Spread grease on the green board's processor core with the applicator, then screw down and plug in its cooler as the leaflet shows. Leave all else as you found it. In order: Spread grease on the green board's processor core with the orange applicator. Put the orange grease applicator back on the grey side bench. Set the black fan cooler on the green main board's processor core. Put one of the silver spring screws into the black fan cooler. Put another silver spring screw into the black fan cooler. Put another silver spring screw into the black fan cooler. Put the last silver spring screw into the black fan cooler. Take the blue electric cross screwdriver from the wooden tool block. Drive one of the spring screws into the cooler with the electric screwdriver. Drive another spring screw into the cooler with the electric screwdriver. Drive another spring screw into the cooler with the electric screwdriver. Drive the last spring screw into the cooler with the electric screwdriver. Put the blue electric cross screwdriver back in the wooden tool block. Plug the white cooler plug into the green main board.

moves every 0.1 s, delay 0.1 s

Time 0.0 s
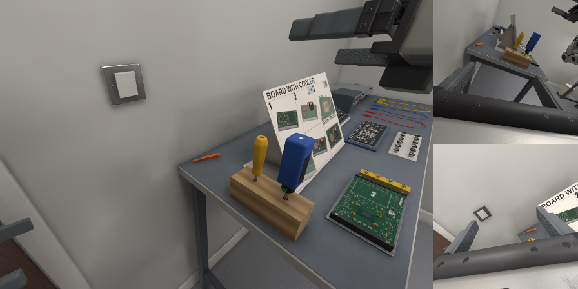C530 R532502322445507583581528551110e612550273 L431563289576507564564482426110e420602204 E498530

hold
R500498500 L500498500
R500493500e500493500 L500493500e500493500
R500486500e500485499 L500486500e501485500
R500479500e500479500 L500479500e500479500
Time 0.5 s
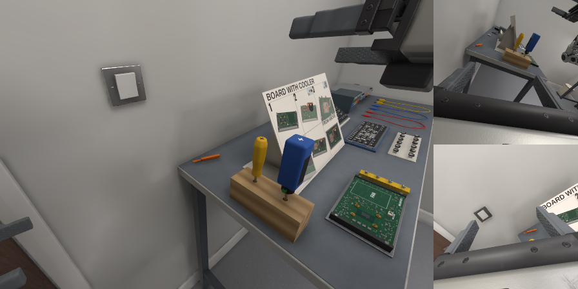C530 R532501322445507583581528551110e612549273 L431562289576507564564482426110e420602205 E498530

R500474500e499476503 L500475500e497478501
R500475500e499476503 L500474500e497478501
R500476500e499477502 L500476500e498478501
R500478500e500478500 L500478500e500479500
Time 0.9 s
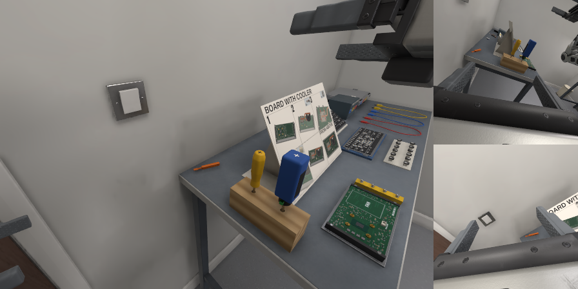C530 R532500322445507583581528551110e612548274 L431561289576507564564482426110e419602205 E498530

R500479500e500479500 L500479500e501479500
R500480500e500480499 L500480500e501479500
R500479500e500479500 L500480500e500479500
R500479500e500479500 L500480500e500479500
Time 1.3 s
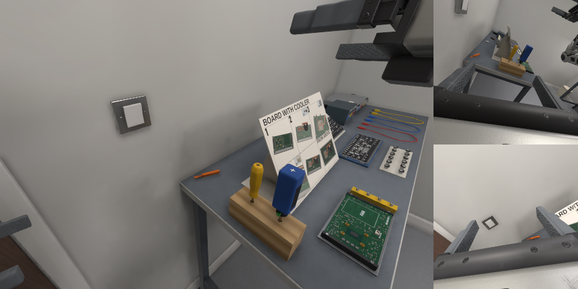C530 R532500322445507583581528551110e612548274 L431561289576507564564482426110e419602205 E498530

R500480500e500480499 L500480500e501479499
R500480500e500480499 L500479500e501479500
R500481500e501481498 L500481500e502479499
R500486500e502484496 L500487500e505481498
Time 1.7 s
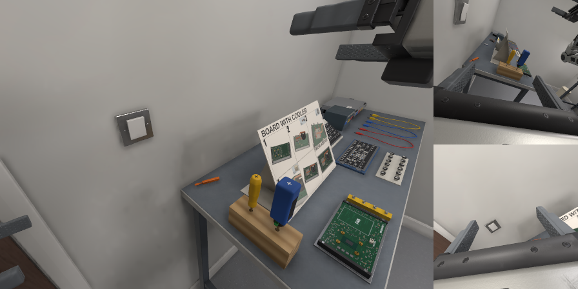C530 R532500322445507583581528551110e612549274 L431561289576507564564482426110e419602205 E498530

L500495500
hold
hold
hold
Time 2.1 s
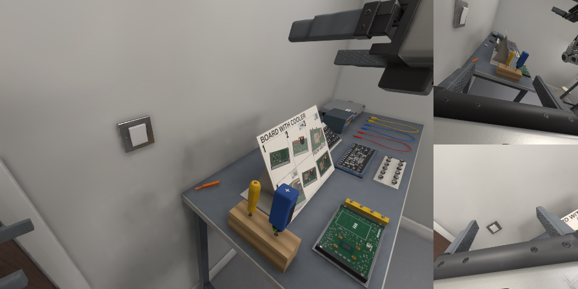C530 R532502322445507583581528551110e612550273 L431563289576507564564482426110e420602204 E498530

hold
R510493497502499498460
R522486493505499496460 L500499500
R534479489507499494460
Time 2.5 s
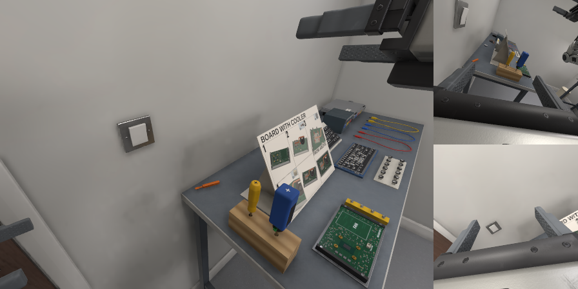C530 R536499321444506583581524553074e616549269 L431563289576507564564482426110e420602204 E498530

R540475486509498492460
R541472481509497490500e512499475
R539471476509496488500
R534471470509495486500
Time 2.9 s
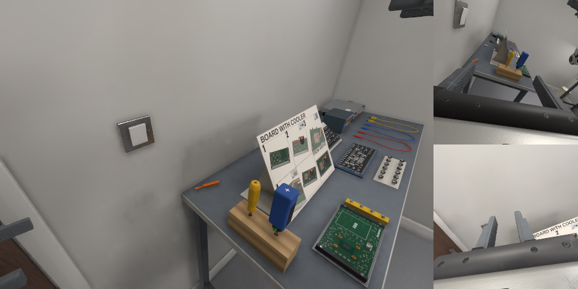C530 R553488313442503581581505558034e621548258 L431562289576507564564482426110e420602205 E498530

R529472464508495485500
R519475456506495483500
R509479453504495481500
R499484455502496482500
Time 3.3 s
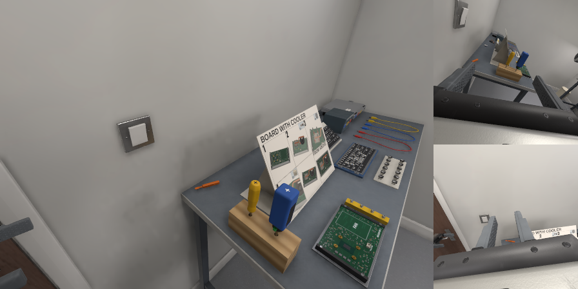C530 R562477295437511577575480564034e625537249 L431562289576507564564482426110e420602204 E498530

R495489460501497485500e508460425
R492491461500498486500e498463424
R487491457498500483500e488458433
R481492454496502480500e479454439
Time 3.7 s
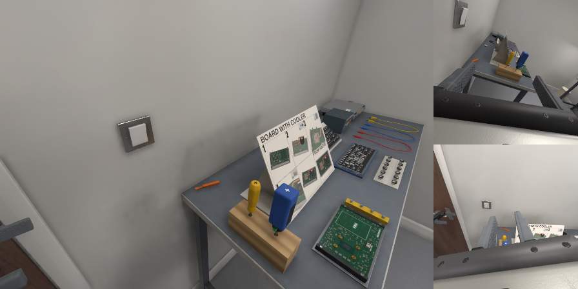C530 R558473278440526576566463565034e625520219 L431562289576507564564482426110e420602205 E498530

R482492455495508478500
R490491462495514479500
R504490478495519483500
R515490493496521488500
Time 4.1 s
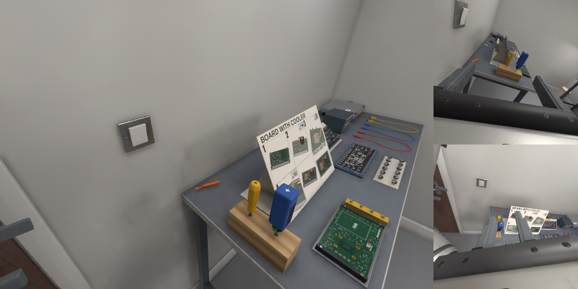C530 R555469263465546582565449556034e611502197 L431563289576507564564482426110e420602205 E498530

R519492501497518492500
R515494503499513495500e489489495
R508497502
R503499501
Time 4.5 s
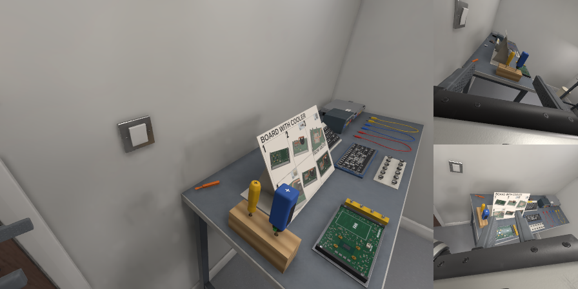C530 R560466263486550585570444544034e605497193 L431563289576507564564482426110e420602204 E498530

hold
hold
B500500501
B502500506
B505500515
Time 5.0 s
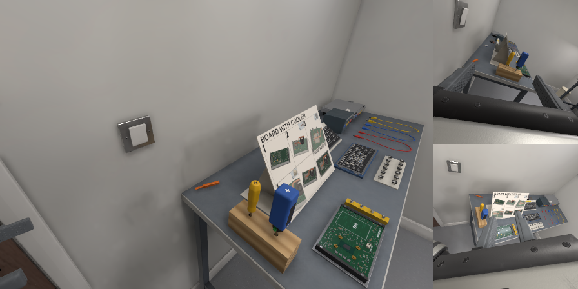C530 R561466263486550585570444544034e605497194 L431563289576507564564482426110e420602204 E498530

B508500524
B511500534
R500500501 B513501542
L499500500 B516501551
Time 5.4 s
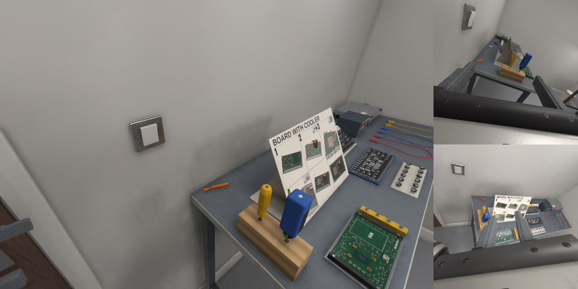C530 R561466263486550585570444544034e605497196 L431563289576507564564482426110e420602204 E498530

R499500501 B518501558
B520501564
B522501570
L500500499 B523502575
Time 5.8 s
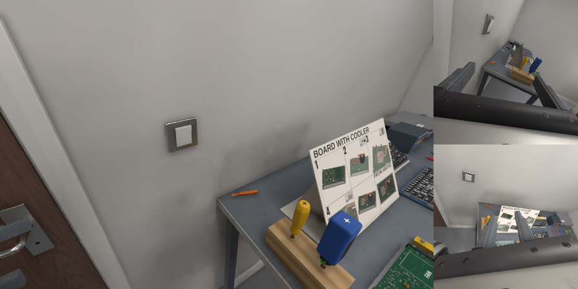C530 R561466263486550585570444544034e605497198 L430563289576507564565482426110e420602204 E498530

B525502579
R499500501 B525502581
B526502583
B526502583
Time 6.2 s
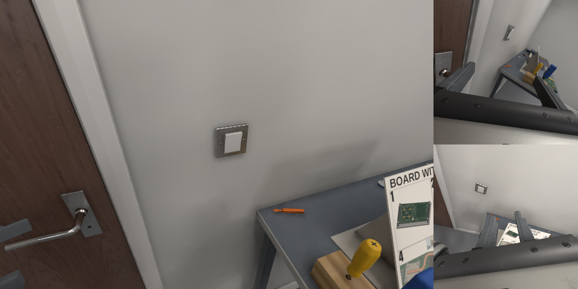C530 R560466263486550585570444544034e605497198 L430563288576507564565482426110e420602203 E498530

B526502583
B525502581
B524502578
B523501574
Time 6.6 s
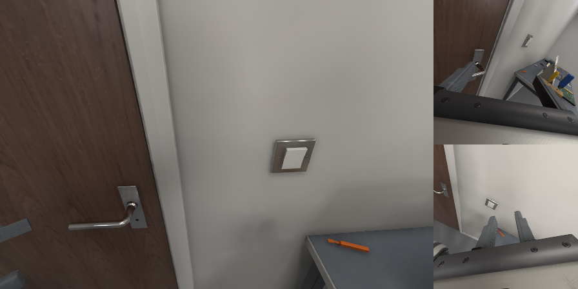C530 R560466263486550585570444544034e605497198 L430563288576507564565482426110e420602203 E498530

B522501569
B520501563
R500500499 B518501557
L500500500 B515501549
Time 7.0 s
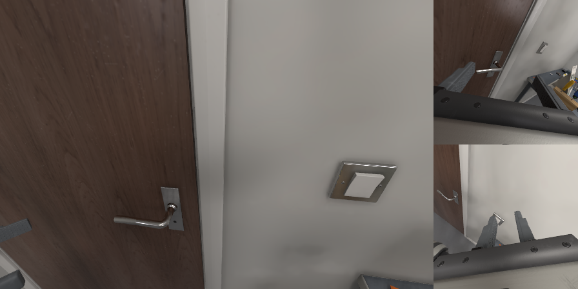C530 R561466263486550585570444545034e605497197 L430563288576507564565482426110e420602203 E498530

B513501541
B510500532
L500500500 B507500523
R501500499 B504500514
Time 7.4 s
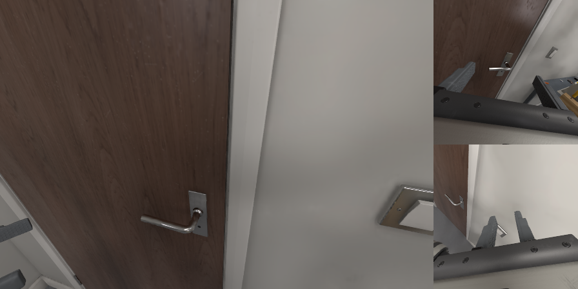C530 R561466263486550585570444544034e605497194 L430563288576507564564482426110e420602204 E498530

L501500500
hold
hold
hold
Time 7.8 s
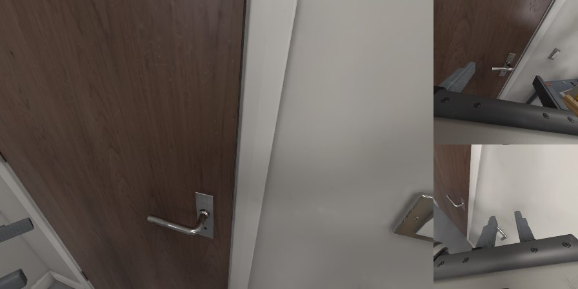C530 R561466263486550585570444544034e605497194 L431563289576507564564482426110e420602204 E498530

hold
E497500
E481502
E454506
E420510
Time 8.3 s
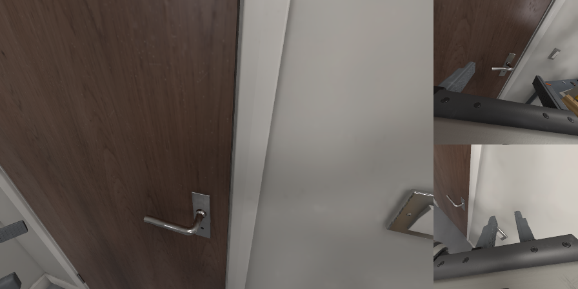C531 R558466267480550584567444549034e607497201 L427562284572507569569482430110e422602199 E494531

E389514
E365517
E349519
E344520
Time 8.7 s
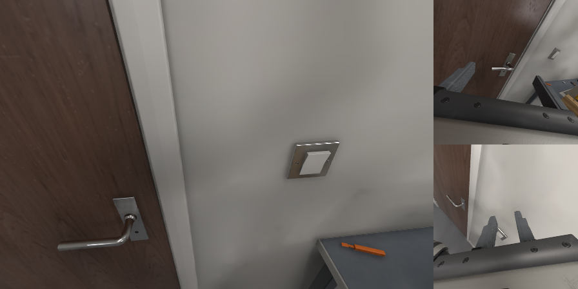C534 R530465293441550563534444576034e605495259 L408561242528507596595482474110e445600166 E464535

E350519
E367517
E393513
E426509
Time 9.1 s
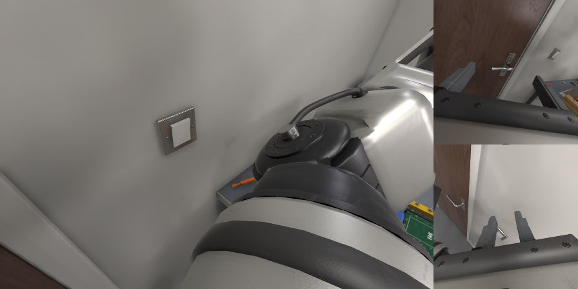C539 R488463301416550519485444582034e569493315 L415559190469507595593482531110e489599148 E430539

hold
hold
hold
hold
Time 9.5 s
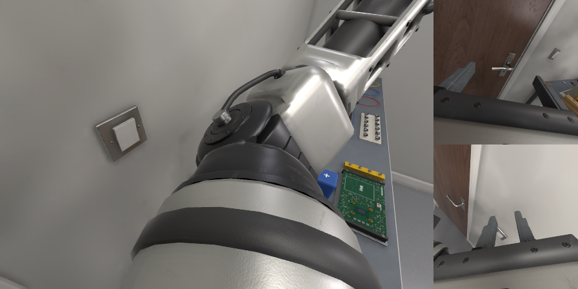C540 R478463299414550507474444579034e556493325 L421559179456507590588482544110e500598148 E422540

hold
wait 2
R492500509506499502500
R483500520514497504500
R478503534520495504500
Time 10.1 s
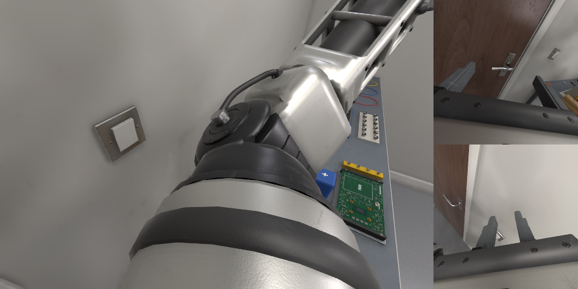C540 R474463303412547510474436573034e554494327 L421559179456507590588482544110e500598148 E422540

R479506544524493504500
R489513550522492501500
R501519551518491497500
R511523548512490493500
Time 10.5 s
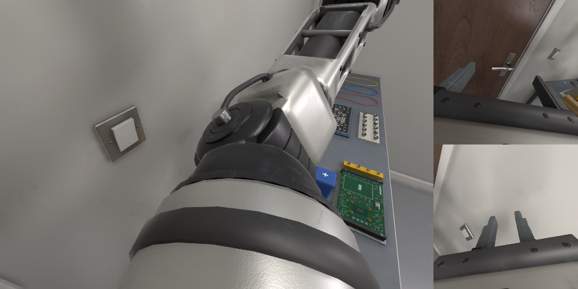C540 R469468322410542513468417547034e546506341 L421559179456507590588482544110e500598148 E422540

R518526545508490490500
R523529542504490488500e484527516
R527530539501490486500e490523510
R529529535498491486500e502516502
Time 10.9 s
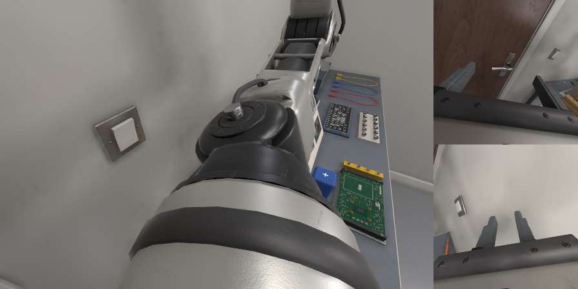C540 R478479340416555502449421534034e538519350 L421559179456507590588482544110e500598148 E422540

R529529531497492486500e520508491
R531530529495492485500e538499478
R535533529493491484500e547486466
R536535529491491484500e544474460
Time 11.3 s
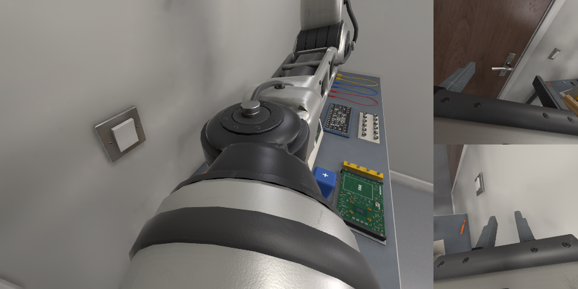C540 R490492353431571487429436531034e551519342 L421559179456507590588482544110e500598148 E422540

R536536528490491483500e533458457
R535536525489491483500e516446460
R533536522489492484500e497438467
R530536519489493486500e479439478
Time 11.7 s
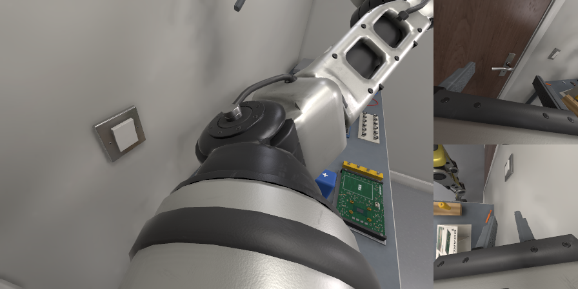C540 R505508364452581467413460529034e558498326 L421559179456507590588482544110e500598148 E422540

R527535516489494487500e465446491
R524534514489495487500e453456503
R522538513488496487500e447471516
R521545511487497486500e446488527
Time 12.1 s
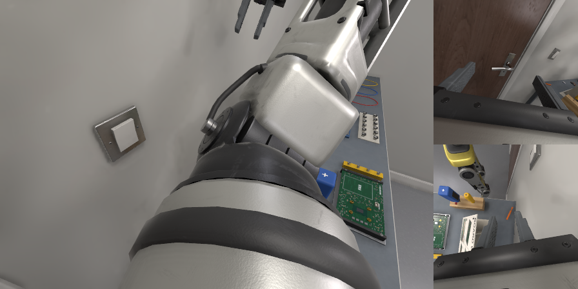C540 R516522370470581450406482528034e540480327 L421559179456507590588482544110e500598148 E422540

R518551508486499487500e466509530
R513554505487502489500
R505555502489504491500
R497554499490506493500
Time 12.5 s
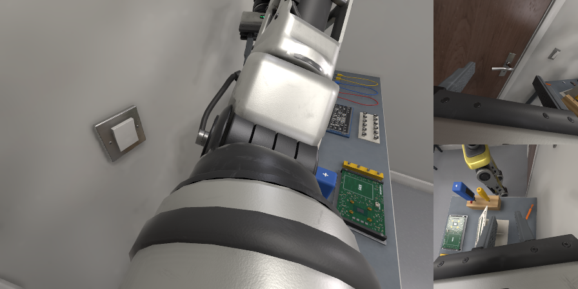C540 R521544373481574435405503531034e531487338 L421559179456507590588482544110e500598148 E422540

R490554496492508495500
R486553494495510497500e498518513
R483552493497512499500e498516511
R480551492498513501500e500517510
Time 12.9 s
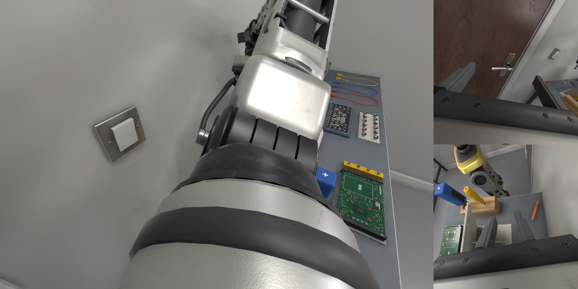C540 R516567371475568432411511544034e531496345 L421559179456507590588482544110e500598148 E422540

R477549492498513502500
R477546492499513502500
R481538494500511502500
R486527495501508502500
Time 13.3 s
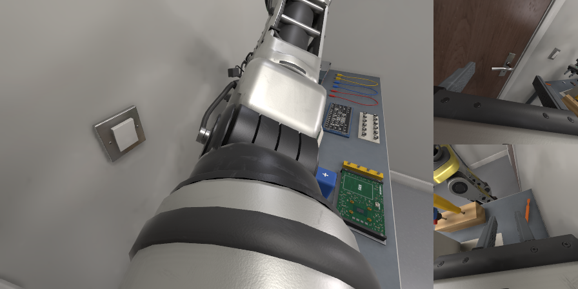C540 R507587367461566436420510559034e531503348 L421559179456507590588482544110e500598148 E422540

R492515498501505501500
hold
hold
R500499500
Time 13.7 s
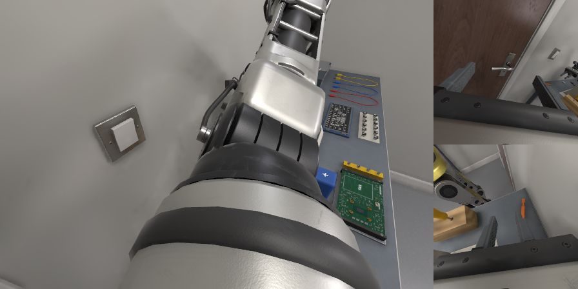C540 R505590367457566438422508562034e532505348 L421559179456507590588482544110e500598148 E422540

hold
R501505494500499498500
R502512486500498495500
R494523486499501495500
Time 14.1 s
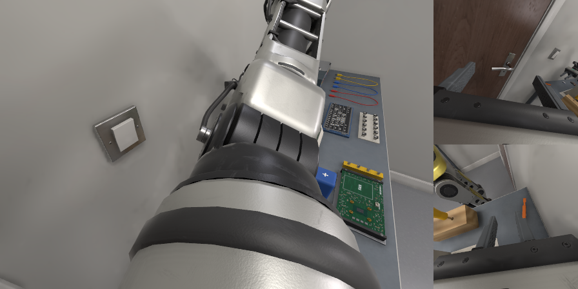C540 R505593364461567438422511561034e531504348 L421559179456507590588482544110e500598148 E422540

R484534491499507497500
R477539498501513502500
R473535504504516508500
R477526506505515510500
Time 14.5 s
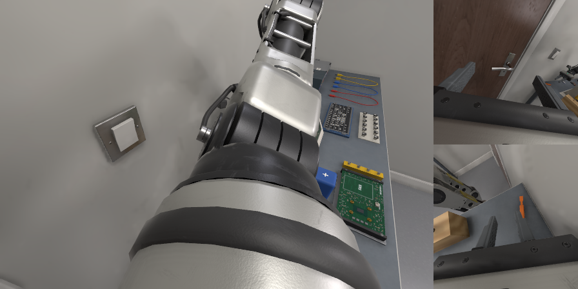C540 R496607362449567446432508573034e530512351 L421559179456507590588482544110e500598148 E422540

R484517506504511508500
R492508504503507504500
hold
R500500500
